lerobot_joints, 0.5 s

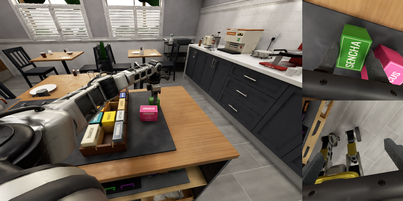R joints 119 55 -88 130 -61 98 -102, 291 -179 266, 0 0 -100, 0 -100 0, 110. L joints 76 37 -67 48 72 -93 -33, 580 361 77, 0 0 -100, -67 -74 0, 46. Torso joints 439. Base. Head 35 35. Camera 112 51 469, 66 47 -58, 58 -81 0
{"right_j1.pos": 118.9, "right_j2.pos": 54.6, "right_j3.pos": -88.3, "right_j4.pos": 130.3, "right_j5.pos": -60.6, "right_j6.pos": 97.9, "right_j7.pos": -102.0, "right_grip.pos": 100, "left_j1.pos": 75.7, "left_j2.pos": 36.9, "left_j3.pos": -67.3, "left_j4.pos": 48.3, "left_j5.pos": 72.4, "left_j6.pos": -92.7, "left_j7.pos": -33.4, "left_grip.pos": 42, "t1.pos": 439.4, "forward.pos": 0.0, "left.pos": 0.0, "turn_left.pos": 0.0, "pan.pos": 35.4, "tilt.pos": 35.5}

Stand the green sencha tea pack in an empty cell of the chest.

{"right_j1.pos": 118.9, "right_j2.pos": 54.5, "right_j3.pos": -88.4, "right_j4.pos": 130.3, "right_j5.pos": -60.7, "right_j6.pos": 97.8, "right_j7.pos": -101.8, "right_grip.pos": 100, "left_j1.pos": 84.8, "left_j2.pos": 39.9, "left_j3.pos": -67.3, "left_j4.pos": 51.0, "left_j5.pos": 74.7, "left_j6.pos": -102.2, "left_j7.pos": -30.9, "left_grip.pos": 40, "t1.pos": 439.8, "forward.pos": 0.0, "left.pos": 0.0, "turn_left.pos": 0.0, "pan.pos": 35.4, "tilt.pos": 35.5}
